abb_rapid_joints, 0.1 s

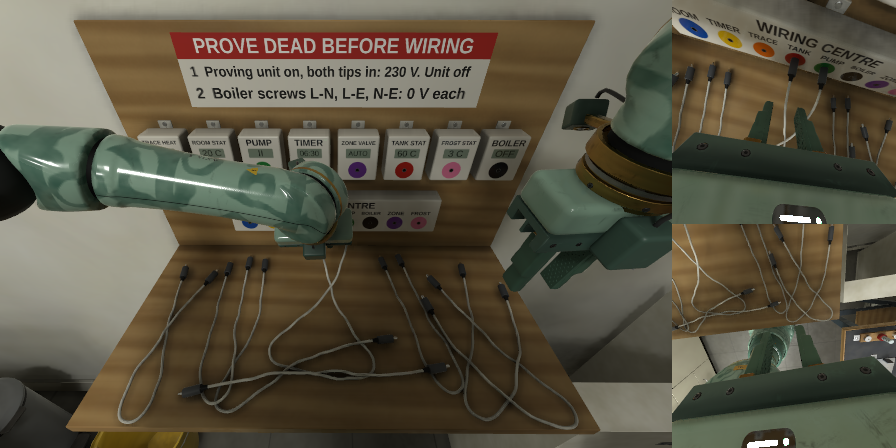R joints 135 55 -99 133 -101 109 -143, 344 -206 366, 14 2 -99, 8 -100 -1, 32. L joints 108 17 -106 105 88 -90 123, 534 32 238, 57 0 -82, 3 -100 2, 31. Torso joints 345. Base. Head 0 39. Camera 149 0 592, 78 0 -63, 0 -100 0
T_ROB_R: MoveAbsJ [134.8,55.5,-99.1,132.7,-101.3,108.6,-143.4], vmax, fine, tool0;
T_ROB_R: g_MoveTo 32.3;
T_ROB_L: MoveAbsJ [108.0,17.4,-105.7,105.3,88.0,-90.1,123.3], vmax, fine, tool0;
T_ROB_L: g_MoveTo 31.1;
Set_torso [344.7];
Set_base [0.0,0.0,0.0];
Set_head [-0.1,39.0];

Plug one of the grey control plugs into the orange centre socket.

T_ROB_R: MoveAbsJ [134.8,55.4,-99.1,132.7,-101.4,108.6,-143.4], vmax, fine, tool0;
T_ROB_L: MoveAbsJ [107.1,27.1,-107.1,110.6,88.8,-87.9,119.3], vmax, fine, tool0;
Set_head [0.1,39.0];
